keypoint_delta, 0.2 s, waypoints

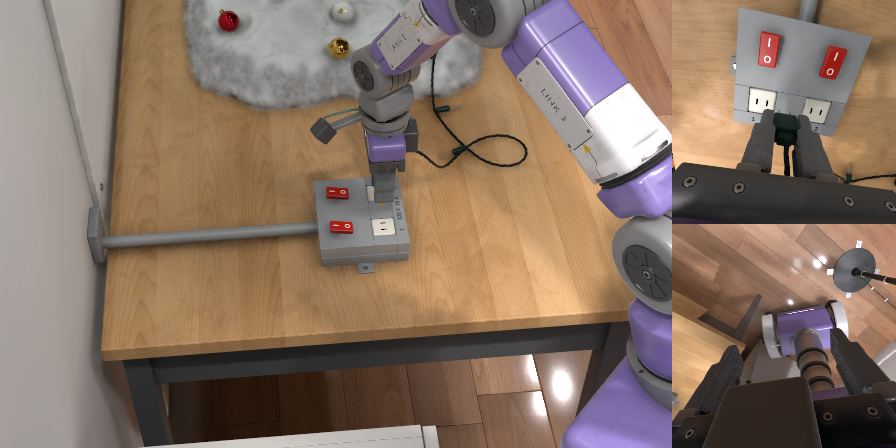R 680 937 1014, 0 100 0, 76 0 -64, 94. L 52 1149 1142, 0 100 0, -9 0 100, 23. Camera 1245, -1 73 68, 100 1 0

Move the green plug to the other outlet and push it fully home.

R500500500 L498502530502500478498500523
